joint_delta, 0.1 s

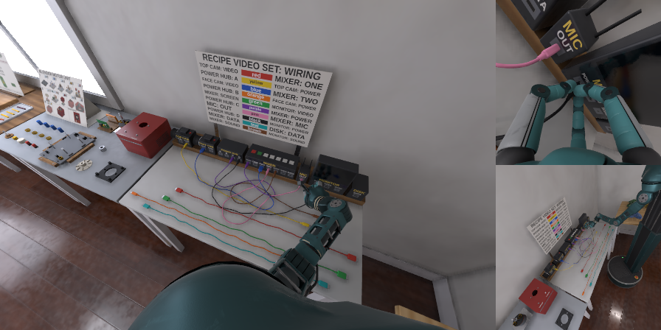R joints 64 27 65 48 -77 11, 460 -467 78, 68 -55 -48, -36 -83 44, 1, tips 0 -12 152, 0 0 146, -12 7 151. Torso joints 753. Base. Head -18 50. Camera 101 -22 794, 62 -20 -76, -30 -95 0

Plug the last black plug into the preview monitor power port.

R494520462502518490512t500523486i485491488m527484480
